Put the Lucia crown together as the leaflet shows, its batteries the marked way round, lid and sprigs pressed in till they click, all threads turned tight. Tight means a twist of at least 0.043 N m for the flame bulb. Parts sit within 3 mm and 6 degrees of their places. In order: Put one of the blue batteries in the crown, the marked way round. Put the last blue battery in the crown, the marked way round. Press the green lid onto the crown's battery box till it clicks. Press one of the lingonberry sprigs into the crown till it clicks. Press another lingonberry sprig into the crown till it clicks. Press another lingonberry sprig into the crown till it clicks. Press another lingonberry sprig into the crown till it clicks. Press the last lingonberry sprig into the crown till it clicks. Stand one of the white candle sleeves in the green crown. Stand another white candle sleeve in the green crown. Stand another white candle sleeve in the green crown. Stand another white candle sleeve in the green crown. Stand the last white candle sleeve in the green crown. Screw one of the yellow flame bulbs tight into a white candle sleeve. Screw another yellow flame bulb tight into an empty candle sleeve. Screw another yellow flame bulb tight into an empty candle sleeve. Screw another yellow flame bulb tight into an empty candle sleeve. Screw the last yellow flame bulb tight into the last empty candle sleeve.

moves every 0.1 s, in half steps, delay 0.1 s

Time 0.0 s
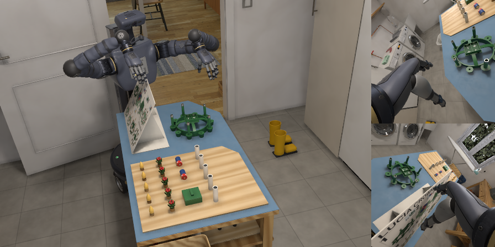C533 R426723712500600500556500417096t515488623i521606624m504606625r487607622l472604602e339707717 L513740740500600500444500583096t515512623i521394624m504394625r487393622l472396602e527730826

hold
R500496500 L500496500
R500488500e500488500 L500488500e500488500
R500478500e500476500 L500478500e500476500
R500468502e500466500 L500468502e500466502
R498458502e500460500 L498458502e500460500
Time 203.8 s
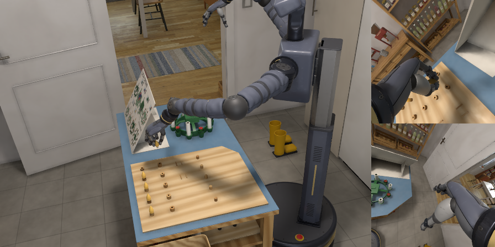C533 R530673750500600500407500536096t515488623i521606624m504606625r487607622l472604602e604657796 L457756613499600500600501503008t515466624i523448625m506439625r490458556l478459551e538689558

L592466582500486498500m499507497e495486505
L578472598500486498500e466476532
L564478609500486498500
L546486619500486498500
L526492627500486498500
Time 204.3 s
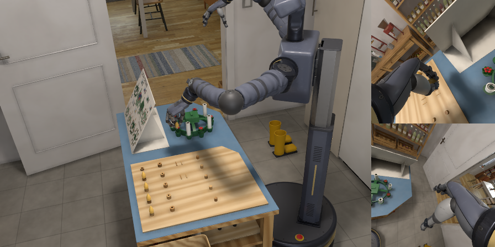C533 R530673750500600500407500536096t515488623i521606624m504606625r487607622l472604602e604658796 L476749636499600500599501516007t515466624i523449625m506439625r490457556l478459551e533686563

L504498630500486498500
L487502630500486498500e428484632
L470508625500488498500e442490637
L460512617500490500500
L456518600502492500500
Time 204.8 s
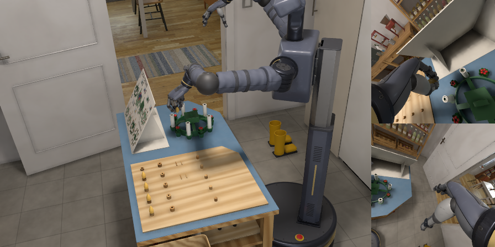C533 R530674750500600500407500536096t515488623i521606624m504606625r487607622l472604602e604657796 L472750673500600500596500529007t515466624i523449625m506439625r490456556l478459551e511682603

L459520576502494500500
L468522550
L478524529500498502500
L488524513
L497522503t500492497i500503498
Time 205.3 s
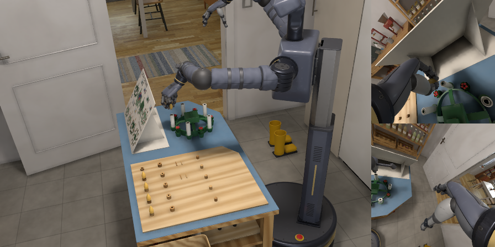C533 R530674750500600500407500536096t515488623i521606624m504606625r487607622l472604602e604657796 L465755686501600500595499532007t515466624i523449625m506439625r490457556l478459551e508686618

L500516498t499494498i500502499m500506498
L500510498
hold
Lt500493498
L500500500
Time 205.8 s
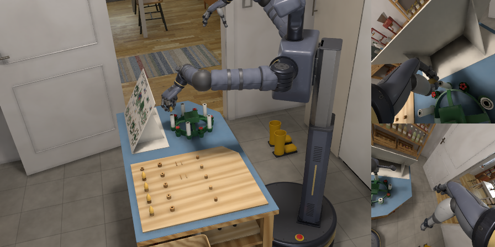C533 R530674750500600500407500536096t515488623i521606624m504606625r487607622l472604602e604657796 L464759686500600500595500532007t515466624i524449624m506439625r490456556l478459551e508689618

hold
L502502500e500494502
L504508499
L504512499500500502500
L502512498
L500508498
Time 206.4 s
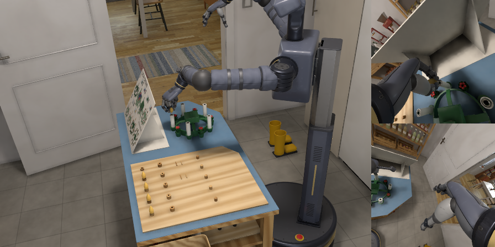C533 R530674750500600500407500536096t515488623i521606624m504606625r487607622l472604602e604657796 L465761686499600500595500532007t515466624i524449624m506439625r490457556l478459551e508689619

L500508500
L500510500
L500510500
L500508500
hold
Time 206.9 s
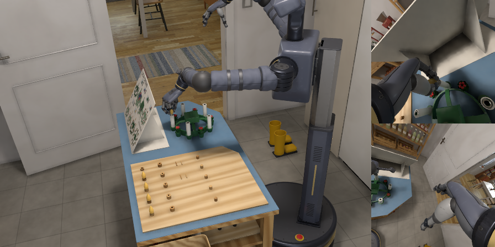C533 R530674750500600500407500536096t515488623i521606624m504606625r487607622l472604602e604657796 L465763686500600500595500532007t515466624i524449624m506439625r490456556l478459551e508690619

hold
L502502500500524500500t500491497i499502499m500508496
L502502500498550500500t500489497i499503499
L502500498500572500500t499492497e506490441
L502498498500588500500t499493498m500506497
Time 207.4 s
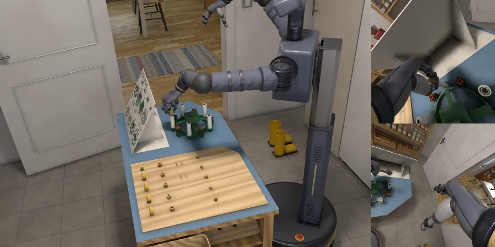C533 R530674750500600500407500536096t515488623i521606624m504606625r487607622l472604602e604657796 L465764686500600499600501508006t516466624i523450624m506439625r490456556l478459551e508690615

L502500498500594500500t499491497m500507497e512492434
L500500498500594500500t499489497
L500500498502582500500i499502499e510484463
L500500498502566500500
L498498500500558500500
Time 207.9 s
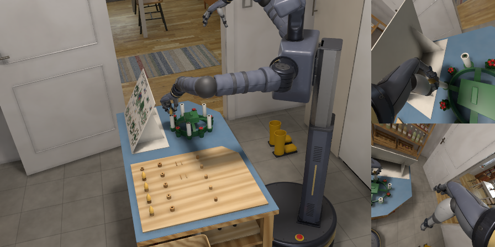C533 R530673750500600500407500536096t515488623i521606624m504606625r487607622l472604602e604657796 L466764686500600500571500429006t516466624i523450624m506439625r490456556l478459551e511686599

L498500500500558500500
L498500500502558500500
Re500500500 L498498500502556500500e500556492
L500498498502550500500
L500498498502542500500t498492497i500502499
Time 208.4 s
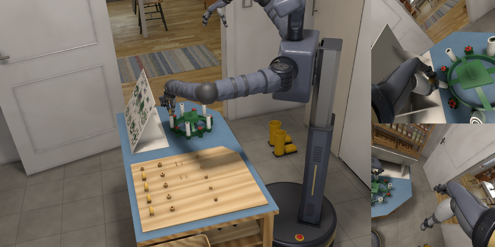C533 R530674750500600500407500536096t515488623i521606624m504606625r487607622l472604602e604657796 L465764686500600500527500404006t516465624i523450624m506439625r490456556l478459551e511696597

L500498500500528500500t499496499i500501500m500504499
Lt500501500i499500500m500501500
Lt500501500i500498500m500498500
Lt500503500i500497500m500497500
Lt500503500i500495500m500496500
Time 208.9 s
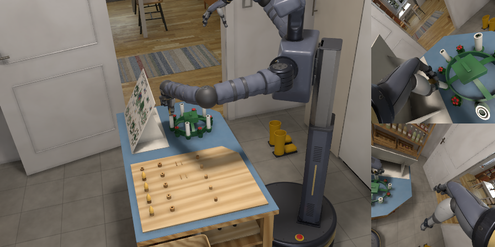C533 R530673750500600500407500536096t515488623i521606624m504606625r487607622l472604602e604657796 L466763686500600500515500401009t515468624i523449624m506438625r490456556l478459551e511698599

Lt500507500i501486501m500493500r500502502l501501502
Lt500505500i501486501m500496500r500501504l500501503
Lr500502507l501502506
Lm501501500r500500504l500500504
Lr500501502l501500502
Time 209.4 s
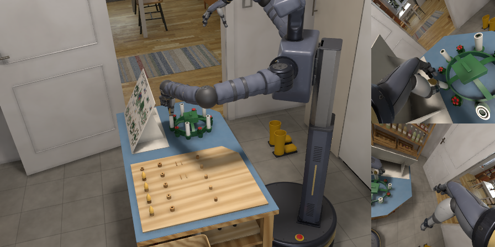C533 R530674750500600500407500536096t515488623i521606624m504606625r487607622l472604602e604657796 L465763686500600500515500401026t515474624i524434625m506432625r490459561l478460555e511698599

L500500500491486498500i500499500r500500502l500500502
L499498504476466495500
L498496509462444486500r500500502
L496496509452426478500r500500502l501500502
L493496506456430477500
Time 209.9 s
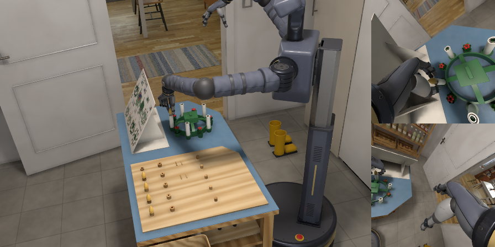C533 R530673750500600500407500536096t515488623i521606624m504606625r487607622l472604602e604657796 L465763686515596478549473417027t515474624i524432625m507433625r490459564l478460558e509689610

L495498503470448482500
L496500499485470489500r500501501
L499500496495490495500
hold
hold
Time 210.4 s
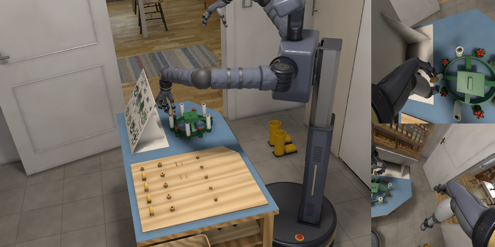C533 R530674750500600500407500536096t515488623i521606624m504606625r487607622l472604602e604657796 L465762686531590470565457437027t515474624i524432625m507432626r490460566l479460559e508687620

Lm499501499
hold
hold
L498498498t500498500i500501500m500501500
L493498497t500493498i499503499m500503499r500500498l500500499
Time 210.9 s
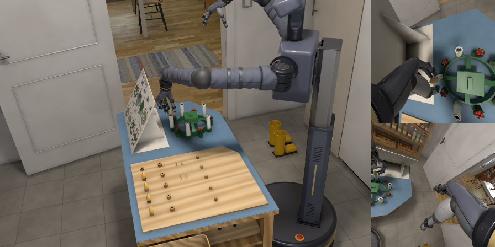C533 R530674750500600500407500536096t515488623i521606624m504606625r487607622l472604602e604657796 L465762686530590470564457437026t515474624i524433625m506432625r490460566l479460559e508687620

L493500497t501490498i499505499m500505499r500500497l500500497
Lt501489498i499505499m500505499r500500497
Lt500502502i501501501m501502501r500500502l500501502
Lt499507502i501502501m501498501
Lt500502500i500498500m500499500l500500502
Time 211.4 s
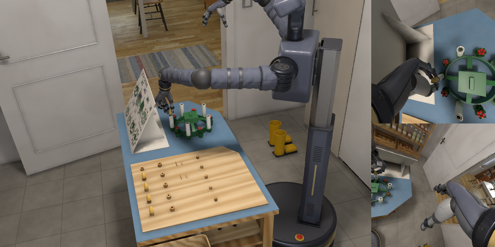C533 R530674750500600500407500536096t515488623i521606624m504606625r487607622l472604602e604657796 L464762686530590470564457437018t515469624i524437625m506436625r490460565l479461559e508688620

Lt500495498i499501499m500502499r500500499l500499499
L500500500t501487497i499504499m500507499r500500497l501500497
Lt501488497i500506499m500507498l501499497
Li500505499r500500497
Lm499506498r500500497l501499498
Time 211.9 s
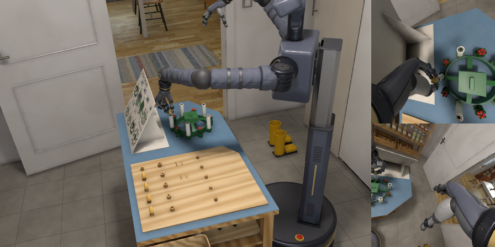C533 R530673750500600500407500536096t515488623i521606624m504606625r487607622l472604602e604657796 L464762686530590470564457437013t516466623i524439625m507437625r490460563l479460556e508688620

L500500500500512500500t501490497l500500498e499494506
L502500502500534500500r500500497l500500498
L505500503498560500500t500490497l500500498
L507500503498584498500r500499497l500499498
L507500503500598498500
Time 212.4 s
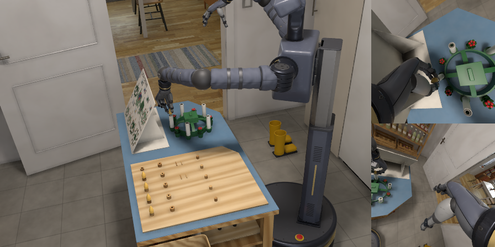C533 R530673750500600500407500536096t515488623i521606624m504606625r487607622l472604602e604657796 L464762686515590459533456416013t516466623i524440624m506437625r490460559l479460553e508690622

L509500502500604500500m500507497r500499498l500499498e499518515
L508500500500604500500e499512516
L508500498500604500500e499508516
L507500496500604500500t499490497r499499499e501506512
L507500496500602500500e501506512
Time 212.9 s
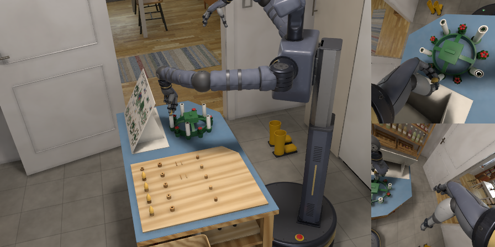C533 R530674750500600500407500536096t515488623i521606624m504606625r487607622l472604602e604657796 L464762686474590465449456426012t516466623i524440624m506438625r490459557l478459551e508693625

L507500494498602498500e503504512
L505500493498604500500
L503500493500604500500
L503500493500602500500
L500500492498602500500e500494500
